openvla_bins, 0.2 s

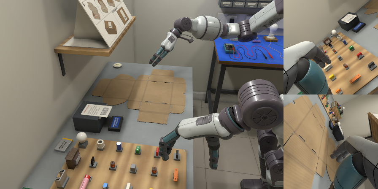R 91 -203 1367, -56 66 51, -34 37 -86, 110, tips 22 -8 153, 30 123 155, 6 124 154. L 135 176 653, -5 85 52, 95 20 -23, 110, tips 22 7 153, 30 -123 155, 6 -124 154. Base. Camera 1467, -1 -84 -55

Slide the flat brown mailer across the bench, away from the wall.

125 130 130 128 128 128 198 128 134 128 128 122 128 128 122 128 119 118 156 124 143 148 198 128 122 128 128 134 128 128 134 128 128 128 128
